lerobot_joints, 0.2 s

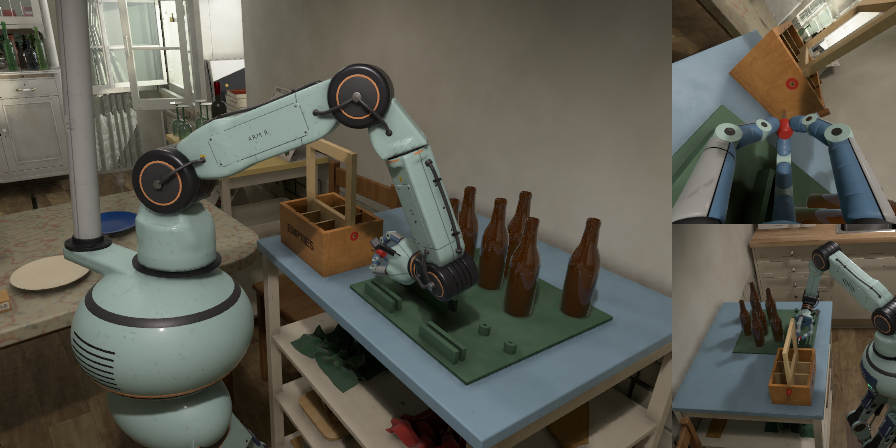R joints 69 56 98 55 93 -99, 288 -283 90, 53 80 -28, 82 -41 40, 14, tips 0 -14 146, 14 7 146, -13 7 146. Torso joints 292. Base. Camera -635 -735 596, 78 49 -39, 53 -85 1
{"j1.pos": 68.7, "j2.pos": 56.4, "j3.pos": 97.5, "j4.pos": 54.7, "j5.pos": 92.7, "j6.pos": -98.9, "grip.pos": 10, "thumb_x.pos": 0.0, "thumb_y.pos": -14.5, "thumb_z.pos": 145.8, "index_x.pos": 13.8, "index_y.pos": 7.5, "index_z.pos": 146.0, "middle_x.pos": -13.0, "middle_y.pos": 7.3, "middle_z.pos": 146.1, "t1.pos": 292.4, "forward.pos": 0.0, "left.pos": 0.0, "turn_left.pos": 0.0}

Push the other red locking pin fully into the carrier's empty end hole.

{"j1.pos": 66.2, "j2.pos": 59.3, "j3.pos": 100.3, "j4.pos": 58.8, "j5.pos": 96.6, "j6.pos": -99.3, "grip.pos": 0, "thumb_x.pos": 0.0, "thumb_y.pos": -6.9, "thumb_z.pos": 142.3, "index_x.pos": 3.5, "index_y.pos": 2.3, "index_z.pos": 140.5, "middle_x.pos": -3.1, "middle_y.pos": 2.0, "middle_z.pos": 140.8, "t1.pos": 292.4, "forward.pos": 0.0, "left.pos": 0.0, "turn_left.pos": 0.0}
